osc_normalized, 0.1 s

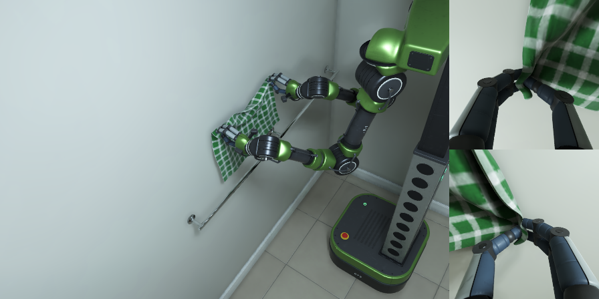R 559 171 1321, 99 0 13, -13 0 99, 0, tips 0 -9 143, 12 3 144, -12 4 145. L 555 528 1321, 99 0 14, 14 0 -99, 0, tips 0 7 143, 12 -5 145, -12 -6 145. Camera -223 1170 2309, 52 -43 -74, -76 -62 -18

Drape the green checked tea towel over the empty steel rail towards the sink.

[0.008, 0.143, -0.008, 0.000, 0.013, -0.002, 1.00, 0.000, 0.000, 0.000, 0.000, 0.000, 0.000, 0.000, 0.000, 0.000, 0.012, 0.146, -0.009, 0.000, 0.018, 0.011, 1.00, 0.000, 0.000, 0.000, 0.000, 0.000, 0.000, 0.000, 0.000, 0.000]
